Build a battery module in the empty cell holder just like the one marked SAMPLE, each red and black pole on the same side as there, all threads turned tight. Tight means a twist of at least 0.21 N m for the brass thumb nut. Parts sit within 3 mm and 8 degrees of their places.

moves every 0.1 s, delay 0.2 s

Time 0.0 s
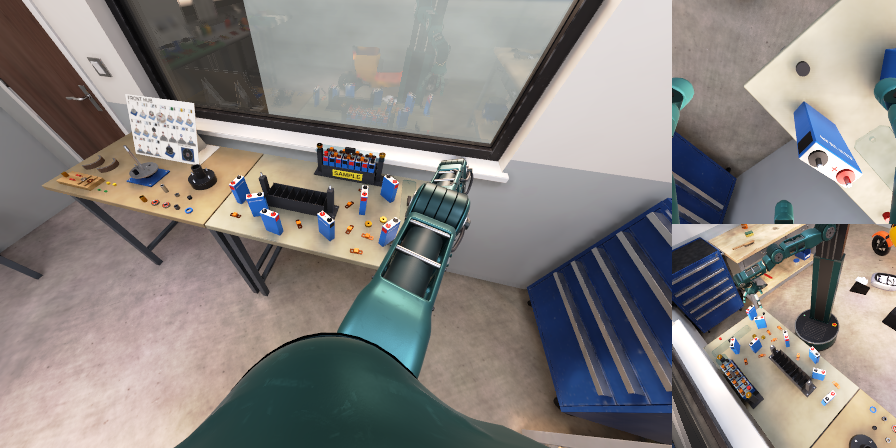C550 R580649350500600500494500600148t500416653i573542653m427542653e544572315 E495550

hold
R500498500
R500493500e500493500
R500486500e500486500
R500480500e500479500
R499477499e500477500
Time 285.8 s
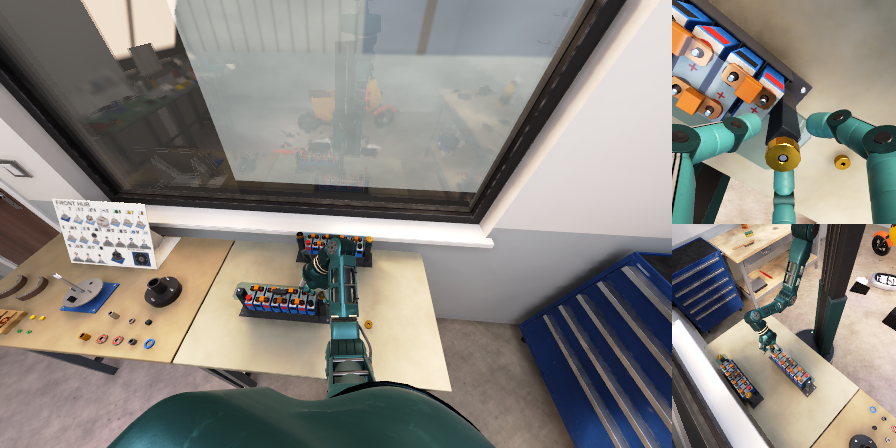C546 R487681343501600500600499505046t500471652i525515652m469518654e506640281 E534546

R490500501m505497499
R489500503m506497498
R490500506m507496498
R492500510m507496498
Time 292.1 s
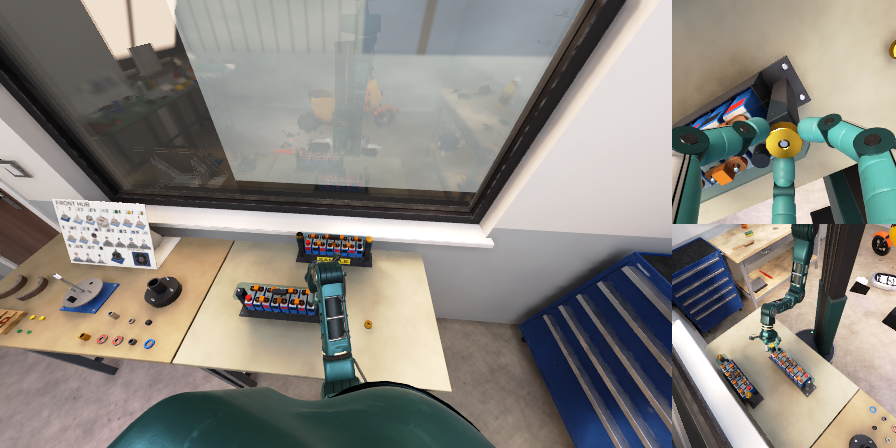C546 R489680341500600500540500408027t500478651i519511652m481511652e504647263 E534546

R500501500500497500500
R500501500500484500500t500501500
R501500500500469500500i499499499
R500500500500462500500
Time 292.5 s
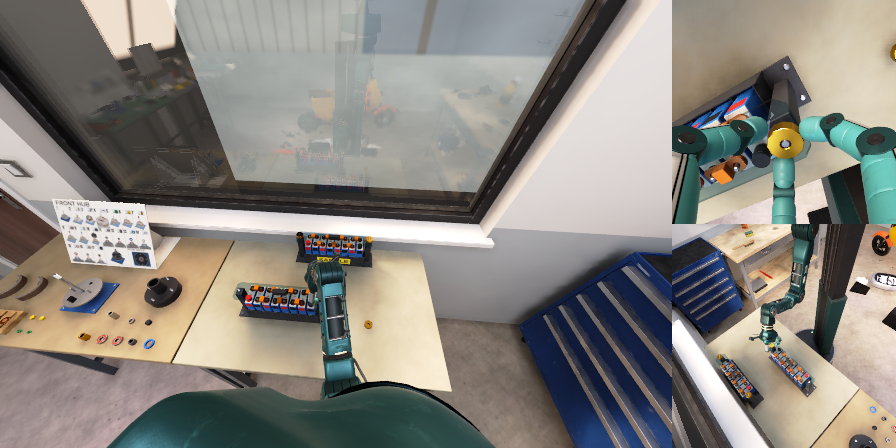C546 R489681341500600500545500411029t500477651i520511651m480511651e504647264 E534546

R500500500499460500500
R500500500499460500500
R500499501500461501500
R500500501500461501500i500500501
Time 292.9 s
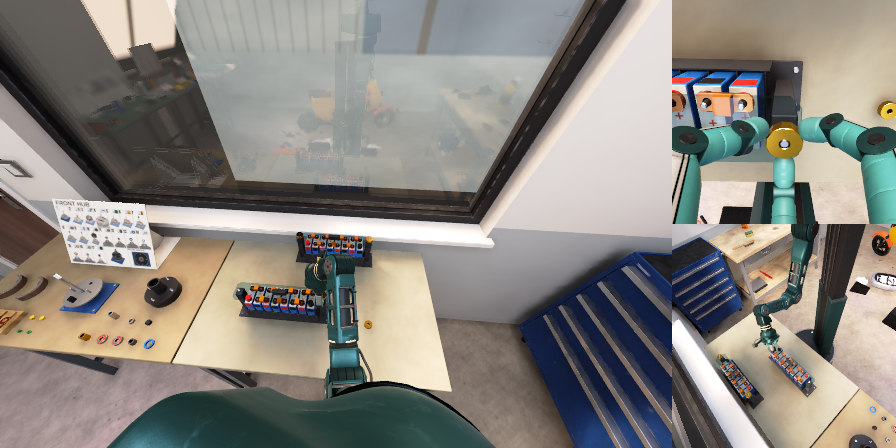C546 R489681340501600500586499450028t500477651i519511651m480511651e506645268 E534546

R500500500500463500500
R500500500500477500500
Rt500499500i501501500m499501501
hold
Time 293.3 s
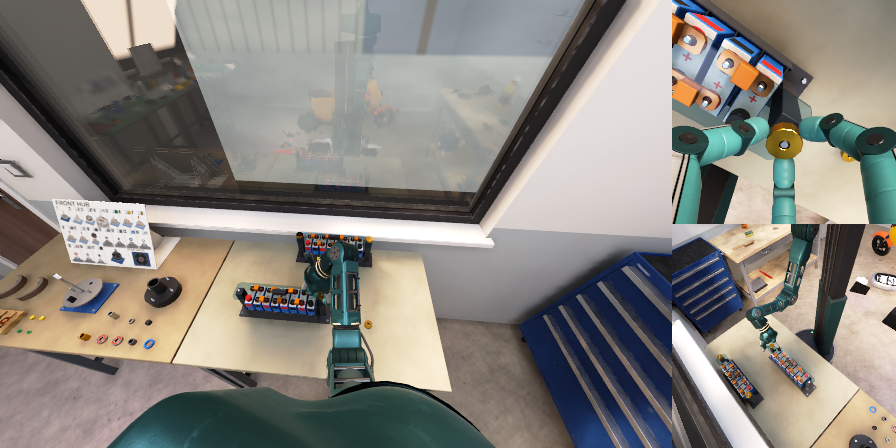C546 R489681340500600500600500503029t500477651i520511651m480511651e507642277 E534546

hold
R501499500t500503501i498499501m503499501
R501499500499502500500t500508501i493496501
R500500500499508500500t500503501i498499501m503498500
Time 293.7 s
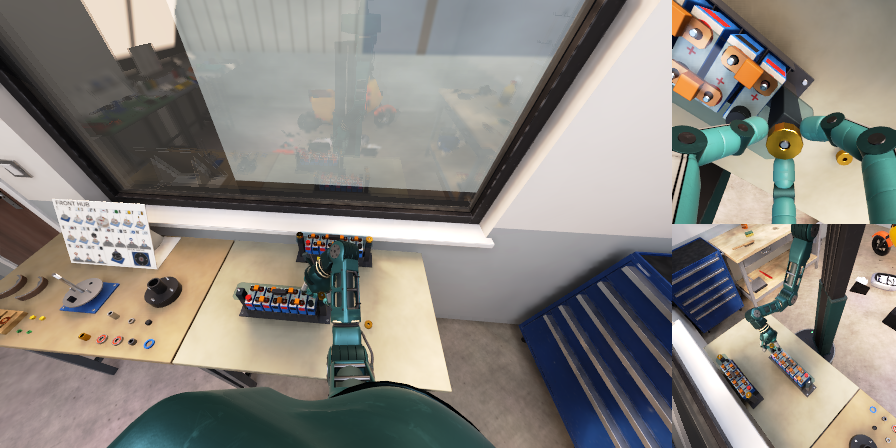C546 R489681341500600500600500505031t500477651i521512651m479512652e507641278 E534546

R500500500500516500500t500498500i499499500m504497500
R501500499500519500500t500506497i493496496m508495496
R501500499500520500500t500517492i480489489m520489489
R500500499500520500500t500522490i475485484m524486484
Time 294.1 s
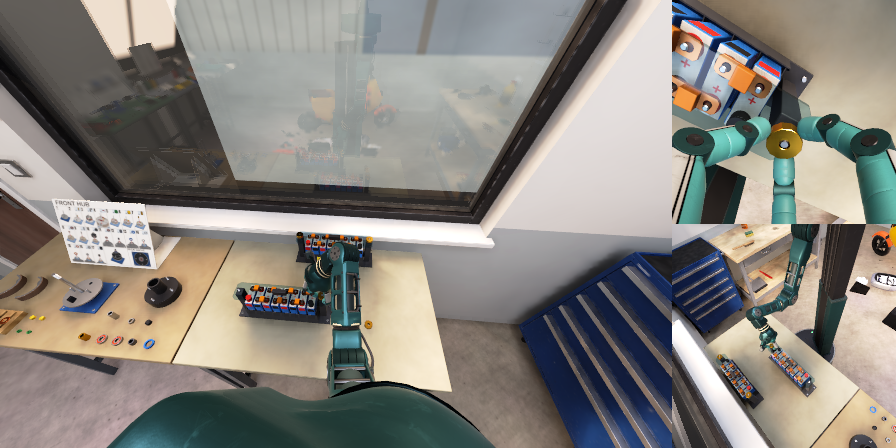C546 R490680340500600499599500489027t500478653i519511653m481511653e507642276 E534546

R500500499501520499500t500522489i474485483m525486483
R500500499500520499500t500523488i472484481m528484481
R500499499500520500500t500525486i469482478m531482478
R500499499500519500500t500526485i468482476m532482476
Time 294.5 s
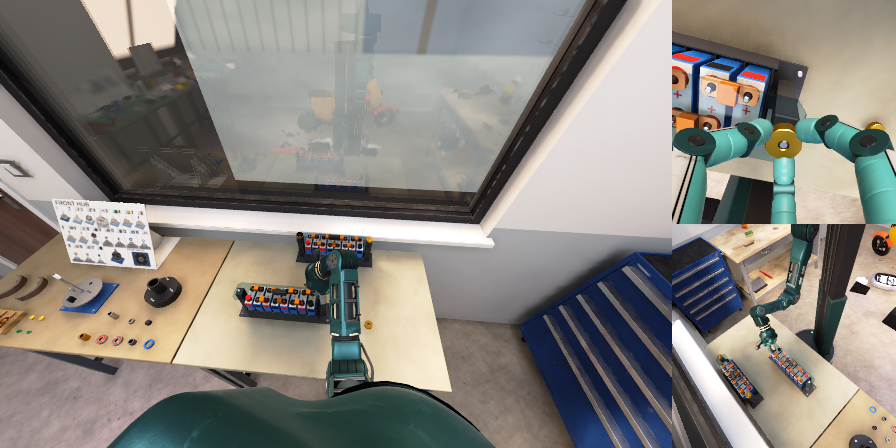C546 R490681340500600500591500459022t500481652i517510652m483510652e506644271 E534546

R500500499500519500500
R500499499501520500500
R500499499501520499500
R499499499500520499500
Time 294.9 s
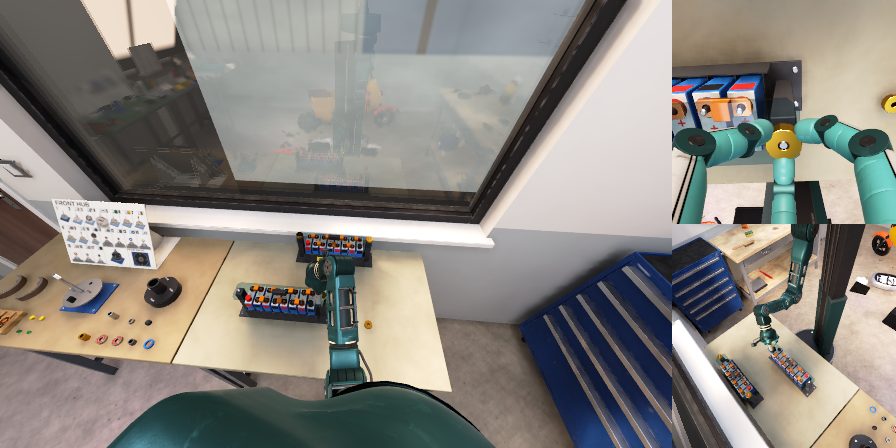C546 R490681340500600499575500434021t500481652i516509652m483510652e505646268 E534546

R500499499500519500500
R499499499500519500500
R499499499500518500500
R499499499500511500500
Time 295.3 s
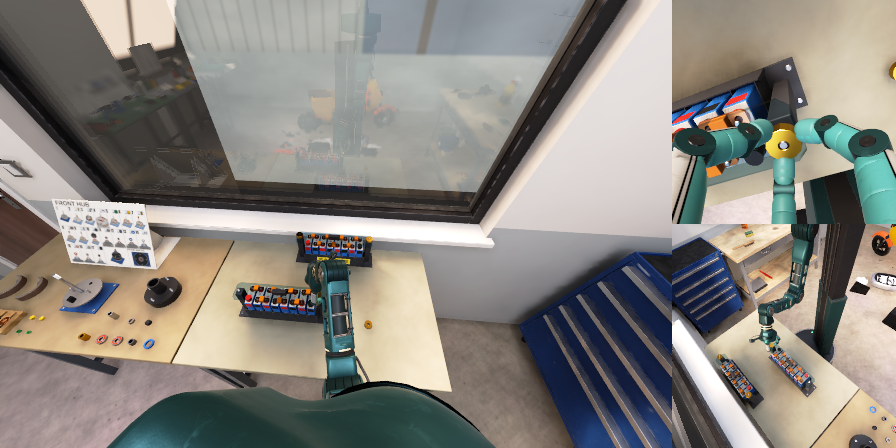C546 R490681340500600500552500415021t500481652i516509652m483510652e504647264 E534546

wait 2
Ri468483477
R499499499500500500500
Rt500526485i468483477
Ri468483477
Ri468483477
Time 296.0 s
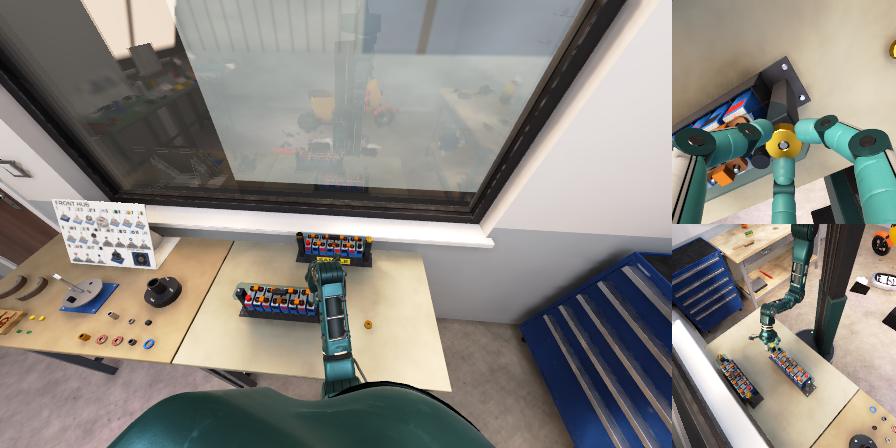C546 R490681340500600500540500408021t500481652i516509652m483510652e504647263 E534546

Rt500520489i475487484m526486484
Rt500507497i491495496m509495496
Rt500499500i501500500m499500500
Rt500499500
Rt500499500i501501500m499501500
Rt500498499i501501499m498501499
Rt500496500i503502500m496502500
Rt500495500i504502500
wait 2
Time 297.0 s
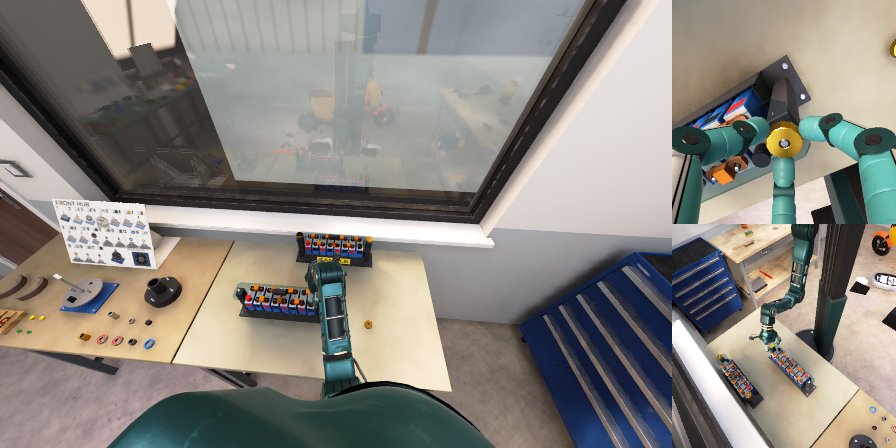C546 R489680340500600500540500408030t500477652i520512652m480512652e504647263 E534546

R501500500500497499500
R501500500500483500500
R500500500500469500500
R500500500500462500500
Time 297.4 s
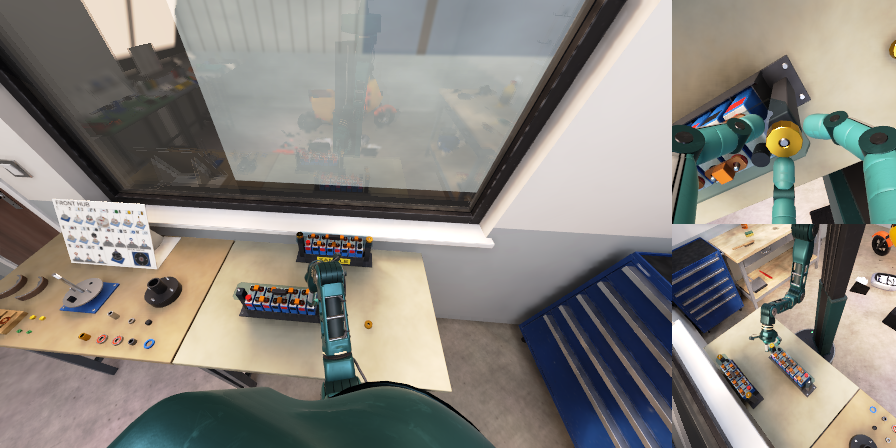C546 R489680340500600500542500409036t500473652i523513652m477513652e504647264 E534546

R500500501500461500500
R500500501500461501500
R500500501500461501500
R501500500500460500500
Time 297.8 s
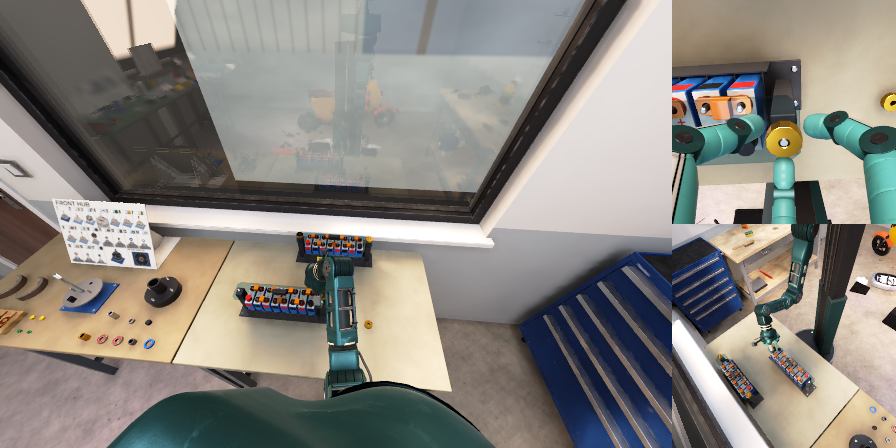C546 R489681340501600500582499443036t500473652i523513652m477513652e506646268 E534546

R500499500499463500500
R500499500499478500500
R500500500500493500500
R500500500
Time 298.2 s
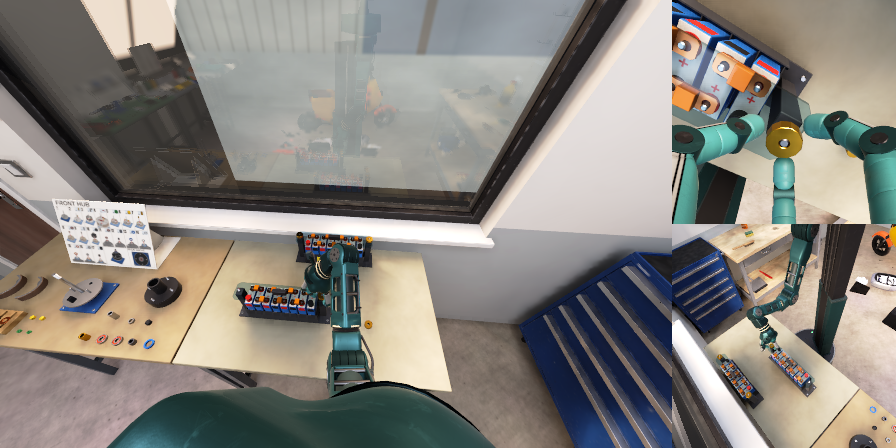C546 R489680340500600500600500498036t500473652i523513652m477513652e507642277 E534546

hold
Rt500502500i498499500m502499500
Rt500508500i493496500m507496500
R500500501500501500500t500503500i497498499m503498499
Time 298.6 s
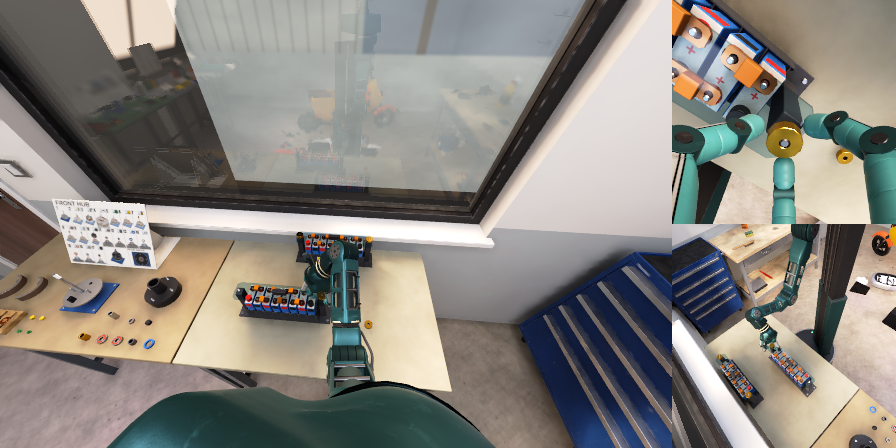C546 R489680340500600500600500504036t500473652i523513652m477513652e507641278 E534546

R500500501500508501500t500511496i486492494m514492494
R500500500500516500500t500500501i497498500m501500500
R500499500500519500500t500502500i498499500m503498499
R500499500500520500500t500512495i486492493m516491492
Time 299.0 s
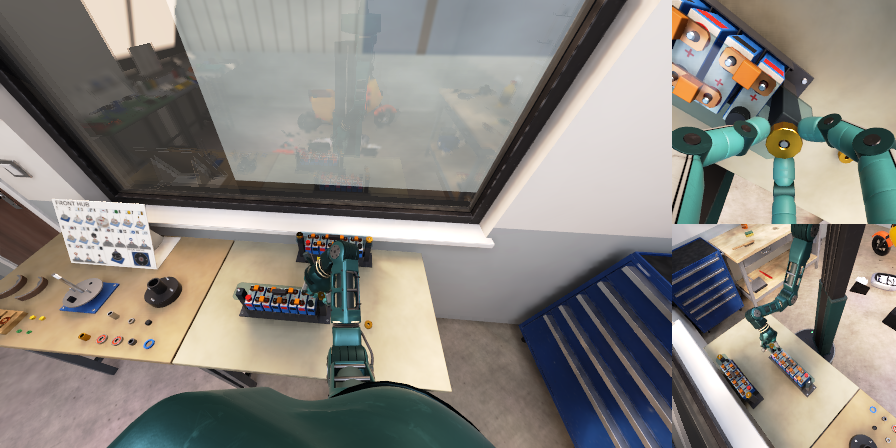C546 R489681340500600500600500499026t500479652i518510651m481511652e507642277 E534546

R500501500500520500500t500522488i474485482m527484482
R500500500500520500500t500518490i478487485m523487485
R501499500500519500500t500517491i478487486m522487486
R501500500501519500500m521488487
